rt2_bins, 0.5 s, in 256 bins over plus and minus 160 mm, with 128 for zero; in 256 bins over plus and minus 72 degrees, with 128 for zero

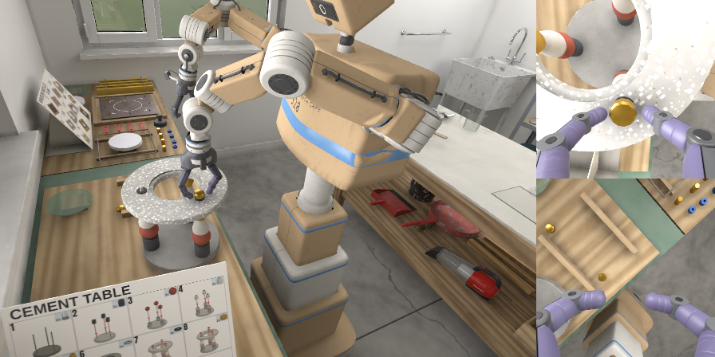R 367 -417 1104, 15 -15 -98, -70 -71 0, 37, tips 0 -27 130, 0 27 130. L 413 9 1070, 0 -5 -100, -100 -7 0, 37, tips 0 26 146, 0 -28 147. Base. Camera 573 700 1634, -38 -72 -59, -91 41 8

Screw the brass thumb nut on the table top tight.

0 128 128 128 128 128 128 180 128 128 128 128 128 128 128 128 128 128 129 148 175 128 128 128 128 129 128 128 128 128
